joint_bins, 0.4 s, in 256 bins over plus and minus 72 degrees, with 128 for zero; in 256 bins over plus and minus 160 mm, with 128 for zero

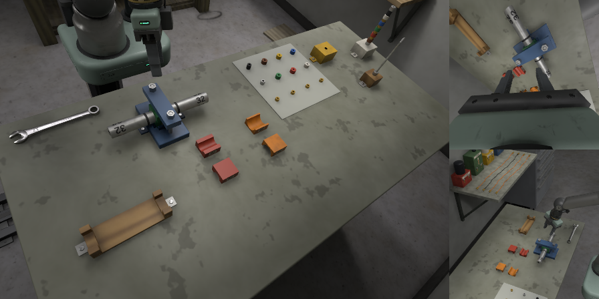R joints -1 -10 1 125 0 49 121, 417 16 204, 28 1 -96, -84 48 -25, 50. Torso joints 499. Camera 861 -184 631, -37 41 -83, 54 82 17

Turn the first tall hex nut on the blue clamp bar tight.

128 125 128 129 127 128 129 116 128
